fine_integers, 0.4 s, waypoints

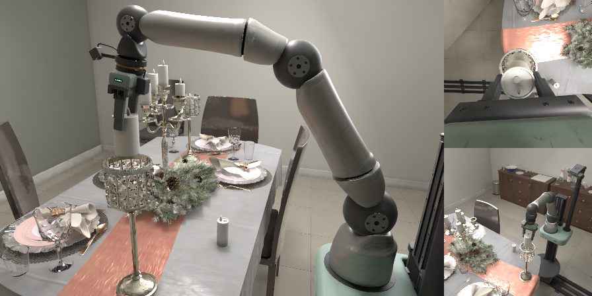R 627 69 495, 17 2 -98, 12 -99 0, 59. Base. Camera 209 733 680, 24 -92 -31, -97 -26 2
62699,6898,49478,-31175,-1840,-2735,5894,0,0,0

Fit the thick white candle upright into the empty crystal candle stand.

62673,6936,46643,-31175,-1841,-2734,4902,0,13,0
